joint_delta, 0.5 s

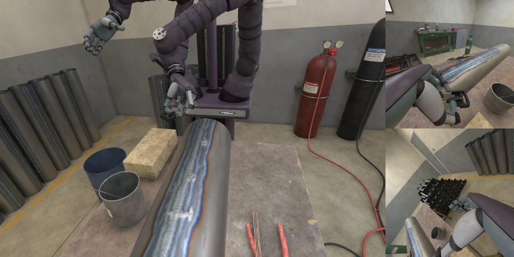R joints 48 -41 25 122 43 36 43, 451 -297 429, 72 61 -33, 51 -79 -34, 114, tips 15 -24 137, 21 109 141, 4 109 141, -13 110 136, -28 111 118. L joints -27 32 16 102 99 -73 -18, 580 -20 192, 59 -19 -79, -32 -95 -1, 12, tips 17 -22 122, 16 -60 123, 7 -37 68, -9 -35 60, -23 -34 54. Torso joints 536. Camera 1103 210 474, -82 -26 -51, -26 96 -8

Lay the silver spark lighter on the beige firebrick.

R499501499499500501500500 L420758482211574361528488t500497499i501504498m500500500r500500500l500500500
